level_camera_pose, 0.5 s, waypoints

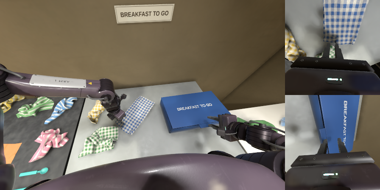R 380 509 211, -10 79 60, -12 -61 79, 34. L -152 579 257, 0 100 0, 80 0 -60, 16. Base. Head -8 52. Camera 667, 0 79 62, 100 0 0
R595627303490579560488439579034 L462645314500600500580500440016 B500500500 E500500

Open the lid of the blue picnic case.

R596634294487568572489426567034 L462645315
